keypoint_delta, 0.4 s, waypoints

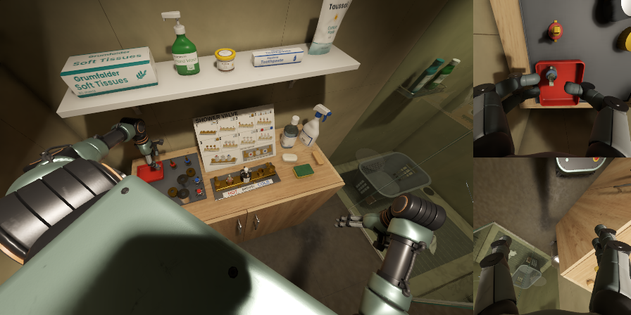R 436 648 137, 0 100 0, -85 0 53, 126, tips 0 -75 146, 12 74 147, -12 74 147. L -420 723 509, 0 100 0, 22 0 -98, 33, tips 0 26 129, 12 -25 130, -12 -25 131. Base. Head 32 54. Camera 1661, 0 81 59, 100 0 0

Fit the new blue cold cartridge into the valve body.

R501500501499501499499500499 L538501510465499499537499499t500500500i500500500m500500500 B500500500
